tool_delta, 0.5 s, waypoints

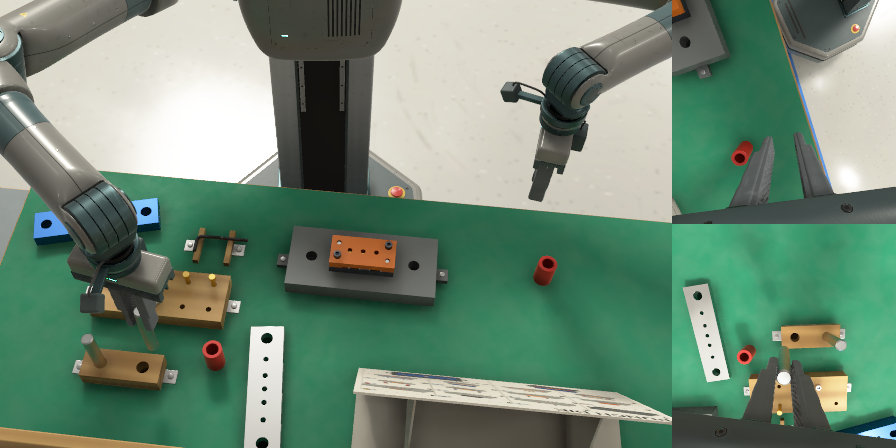R -287 1087 566, 0 100 -1, -96 0 29, 18. L 346 1129 841, 0 100 0, 28 0 96, 28. Base. Camera 2117, 0 83 56, 100 0 0

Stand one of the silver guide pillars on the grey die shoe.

R374349467500499500482 L499500500500500500500 B500500500
